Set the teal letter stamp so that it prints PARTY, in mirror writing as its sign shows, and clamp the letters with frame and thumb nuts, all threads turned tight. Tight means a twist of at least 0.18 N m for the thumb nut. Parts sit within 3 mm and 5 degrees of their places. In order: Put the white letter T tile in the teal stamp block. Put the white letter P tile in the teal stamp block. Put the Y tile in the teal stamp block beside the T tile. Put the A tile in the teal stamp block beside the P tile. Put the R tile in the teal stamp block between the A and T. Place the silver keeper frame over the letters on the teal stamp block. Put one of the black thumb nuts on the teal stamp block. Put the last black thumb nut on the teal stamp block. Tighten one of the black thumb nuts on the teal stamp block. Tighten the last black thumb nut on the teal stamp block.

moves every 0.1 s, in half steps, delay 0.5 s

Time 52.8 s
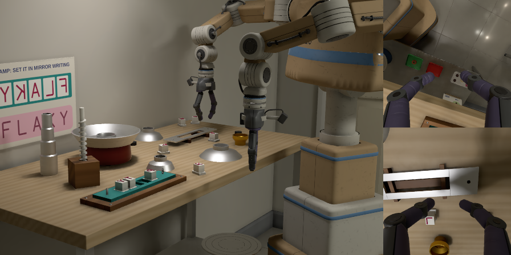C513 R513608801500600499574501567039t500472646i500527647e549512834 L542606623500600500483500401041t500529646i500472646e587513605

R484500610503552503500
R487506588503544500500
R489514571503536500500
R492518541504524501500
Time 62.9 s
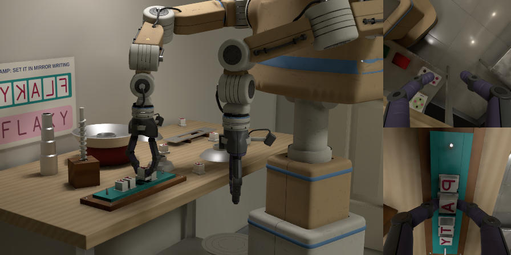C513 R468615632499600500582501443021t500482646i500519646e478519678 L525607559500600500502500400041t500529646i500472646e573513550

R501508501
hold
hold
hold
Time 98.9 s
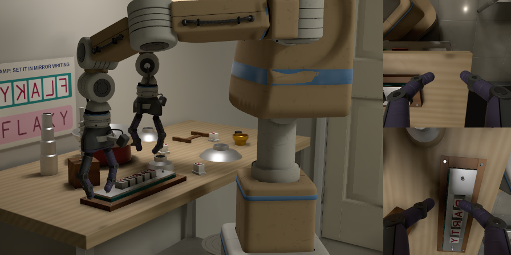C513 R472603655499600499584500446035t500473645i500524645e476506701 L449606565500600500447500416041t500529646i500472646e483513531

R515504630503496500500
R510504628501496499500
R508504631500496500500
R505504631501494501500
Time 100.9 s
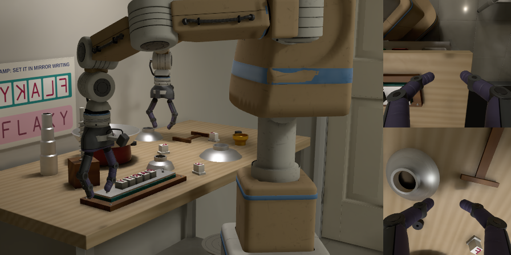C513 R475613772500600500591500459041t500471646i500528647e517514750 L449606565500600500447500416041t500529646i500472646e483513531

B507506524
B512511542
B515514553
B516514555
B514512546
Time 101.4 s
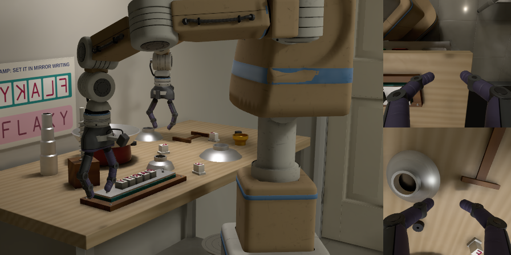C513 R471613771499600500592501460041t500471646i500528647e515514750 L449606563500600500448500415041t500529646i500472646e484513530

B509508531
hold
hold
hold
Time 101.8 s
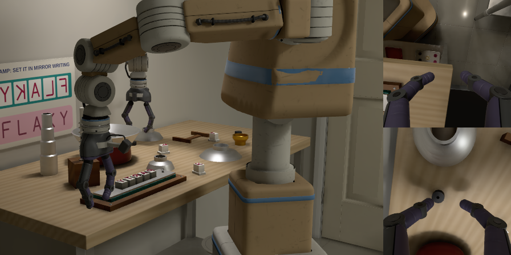C513 R446613752500600500596500473041t500471646i500528647e492514737 L452607543501600500459500409041t500529646i500472646e491513515

hold
hold
hold
hold
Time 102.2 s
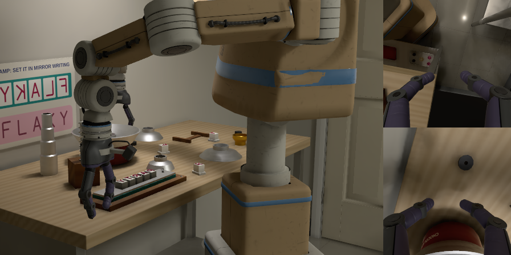C513 R438613745500600500597500478041t500471646i500528647e484514732 L454606536500600500464500407041t500529646i500472646e494513509

hold
R515496511500504500500
R524496524500508500500
R537496539500514500500
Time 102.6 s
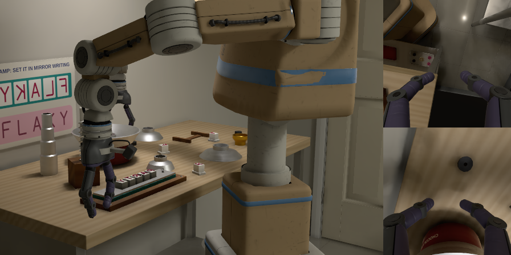C513 R437613744500600500597500478041t500471646i500528647e483514731 L454607536500600500464500407041t500529646i500472646e494513510

R545496549500516500500
R543498547500516500500
R536502538500514500500
R522510520500510500500
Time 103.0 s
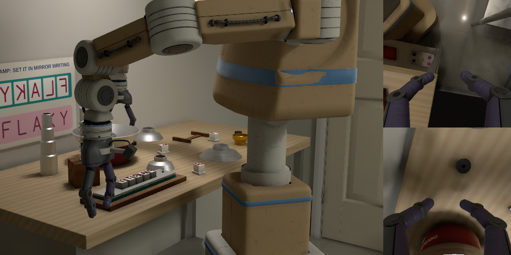C513 R440613747500600500597500475041t500471646i500528647e485514733 L454606536500600500464500407041t500529646i500472646e494513510

R513516509500508500500
R506510500
hold
hold
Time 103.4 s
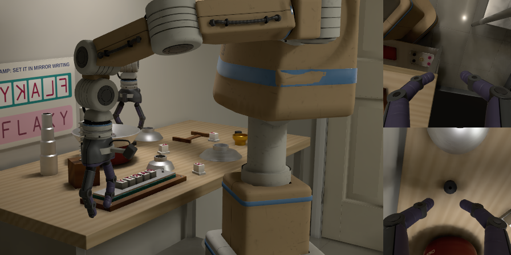C513 R447614756500600499594500465041t500471646i500528647e490514736 L454606536500600500464500407041t500529646i500472646e494513510

hold
hold
hold
R503496494
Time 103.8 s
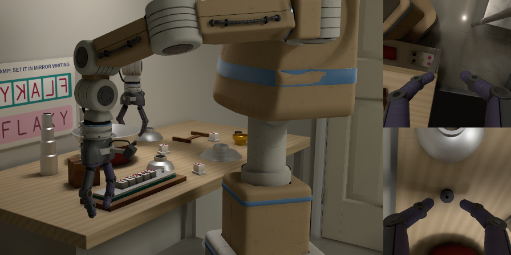C513 R449616758500600499592500461041t500471646i500528647e490516736 L454606536500600500464500407041t500529646i500472646e494513510

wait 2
R503494497
hold
R503496497
R501512499
R501528499503500500500t500504500i500496500
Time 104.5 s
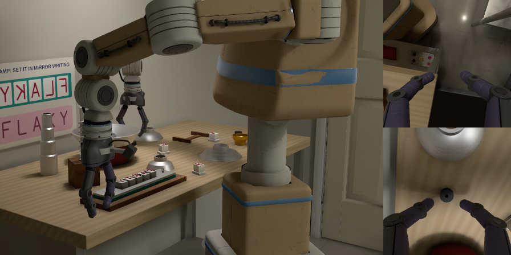C513 R449616757500600499592500461041t500471646i500528647e490515736 L454606536500600500464500407041t500529646i500472646e494513510

R501534499t500505500i500495500
R503530500t500505500i500495500
R504518498t500505500i500495500
Rt500505500i500495500
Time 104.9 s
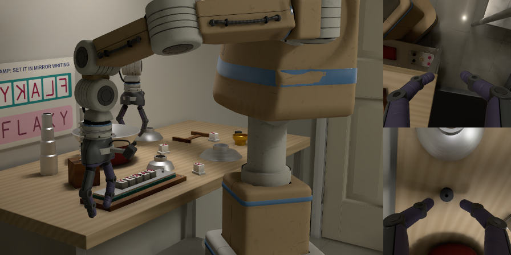C513 R449617757500600499592500461041t500471646i500528647e490516735 L454606536500600500464500407041t500529646i500472646e494513510

Rt500505500i500495500
Rt500505500i500495500
R501496499t500501499i500498499
Rt500504498i500493497
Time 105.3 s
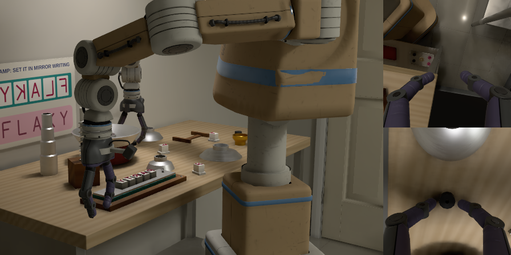C513 R449624758500600501592500461031t500476646i500524647e487520733 L454606536500600500464500407041t500529646i500472646e494513510

R501496499t500507497i500488496
R503480497t500509497i500487495
R503460494i500488496
R508438483
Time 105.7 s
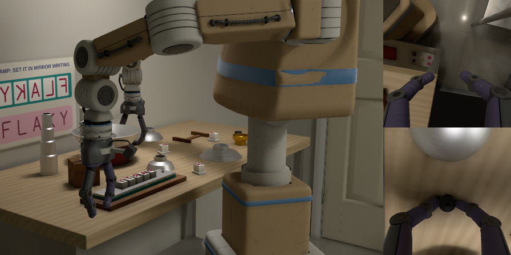C513 R449624757500600501592500461024t500480646i500520647e487520733 L454606536500600500464500407041t500529646i500472646e494513510

R511422467
R514414440
R520418415499502499500
R522424396499504499500
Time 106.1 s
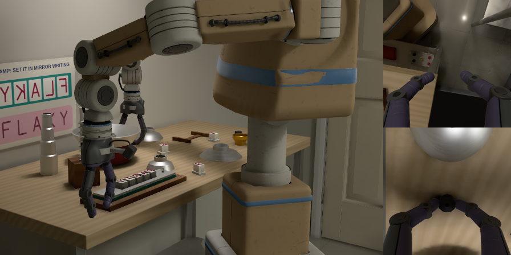C513 R448622757500600501592500461022t500481646i500519646e489517735 L454606536500600500464500407041t500529646i500472646e494513510

R523434388499506499500
R520450394499506499500
R518464406
R514472410499504499500
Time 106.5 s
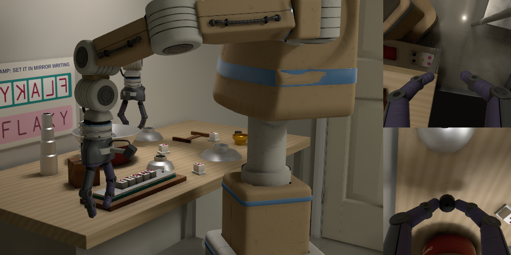C513 R451605746499600501592501461022t500481646i500519646e500512740 L454606536500600500464500407041t500529646i500472646e494513510

R512478397499506499500
R511482381499506499500e438480473 Le497500503
R508492372497504497500e422472458
R502500370499506499500e407472442
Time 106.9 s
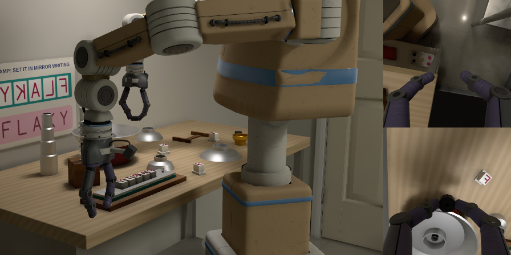C513 R454595727499600501591502458022t500481646i500519646e503510741 L454606536500600500464500407041t500529646i500472646e494513510

R501516368499506499500e397482426
R497522370499506499500
R495526369497506497500
R494528370
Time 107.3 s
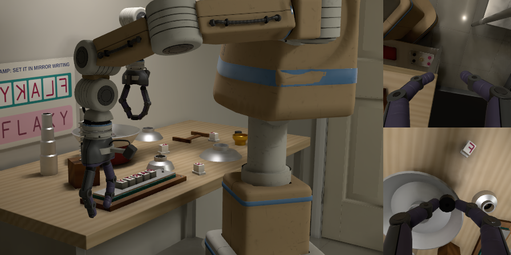C513 R456591702499600501589502455022t500481646i500519646e491507737 L454606536500600500464500407041t500529646i500472646e494513510

R492528372497504500500
R491526370497506500500
R491526370499506501500e450518374
R491524367499506501500e461518367
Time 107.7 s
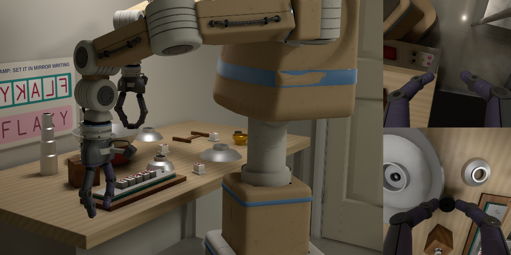C513 R454596674500600501587501451021t500481646i500519646e470504719 L454606536500600500464500407041t500529646i500472646e494513510

R491522370499506501500e475520370
R491520373
R491518379499504501500
R492518387499506501500
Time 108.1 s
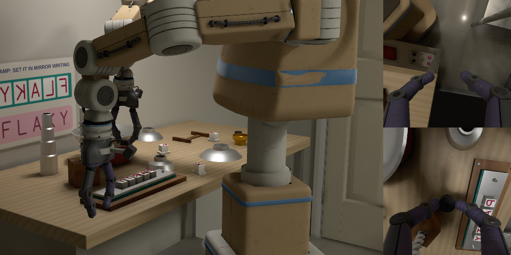C513 R452602648500600501585500448021t500481646i500519646e456508694 L454606536500600500464500407041t500529646i500472646e494513510

R493518404
R493518421497502503500
R496518448499502501500
R497518473499502501500
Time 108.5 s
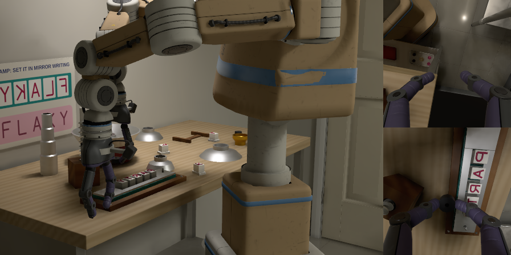C513 R450607623500600501584500445021t500481646i500519646e453512667 L454607536500600500464500407041t500529646i500472646e494513510

R500512492
hold
hold
hold
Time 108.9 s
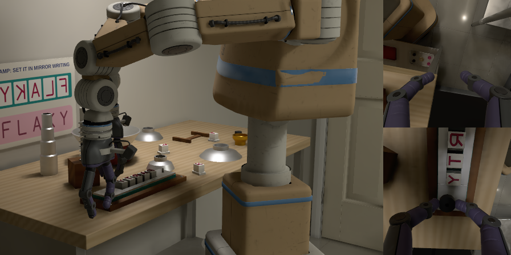C513 R448611604500600501582500443021t500481646i500519646e457517649 L454607536500600500464500407041t500529646i500472646e494513510

hold
hold
R502498504
hold
